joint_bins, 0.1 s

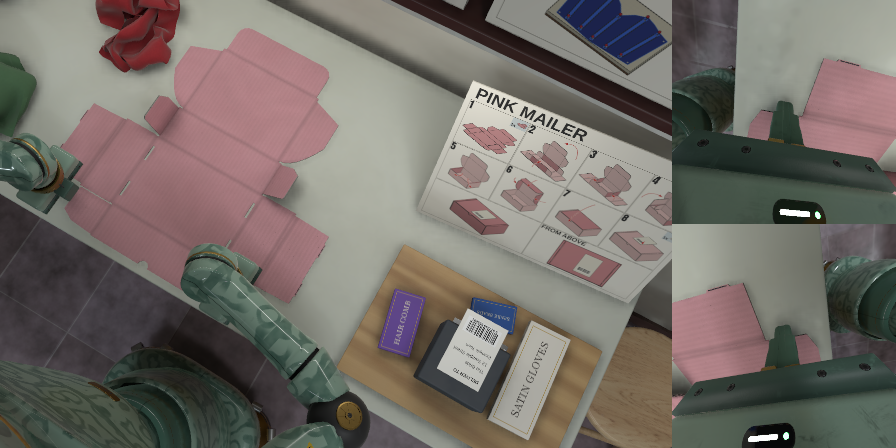R joints 68 28 -79 110 108 -128 34, 410 -111 13, 1 -12 -99, -100 0 -1, 0. L joints 82 60 -95 118 101 -102 3, 406 295 13, 0 14 -99, 100 1 0, 0. Torso joints 315. Base. Camera 381 -339 1135, 20 14 -97, 51 -86 -1

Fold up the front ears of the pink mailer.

126 133 130 131 127 129 125 0 129 123 126 127 128 128 132 0 128 128 128 128
